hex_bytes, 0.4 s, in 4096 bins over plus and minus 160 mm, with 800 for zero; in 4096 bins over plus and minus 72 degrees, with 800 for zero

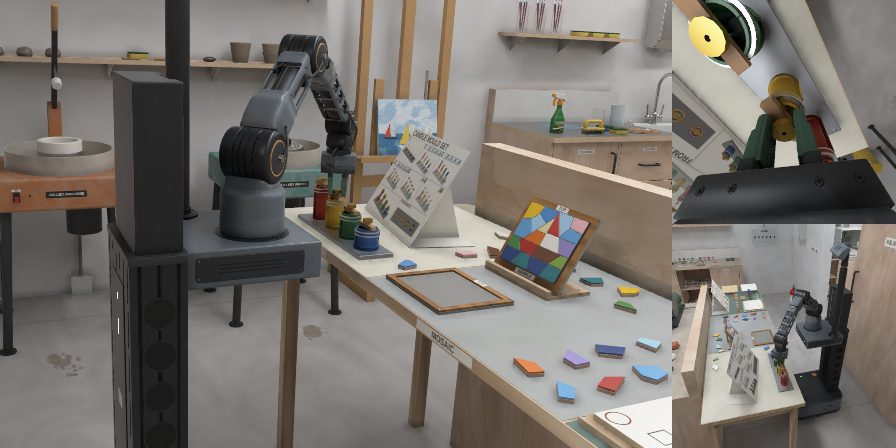R 27 453 2014, 0 100 0, -100 0 0, 24. Base. Camera 1426, 1 27 96, 100 -5 0

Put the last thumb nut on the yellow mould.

7FF7FA8058048033BF951800800800
